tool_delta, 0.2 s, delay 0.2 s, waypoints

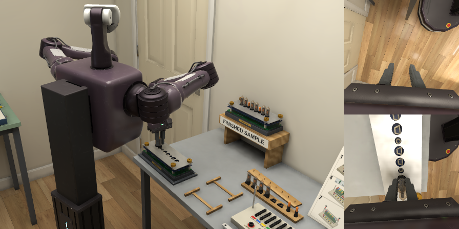R -52 842 1493, 0 100 0, -82 0 -57, 17. L -307 779 1732, 0 100 0, -62 0 -78, 36. Base. Camera 1741, 0 42 91, 100 -1 0

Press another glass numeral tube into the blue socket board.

R500500507500500502491 L500500500499500500500 B500500500
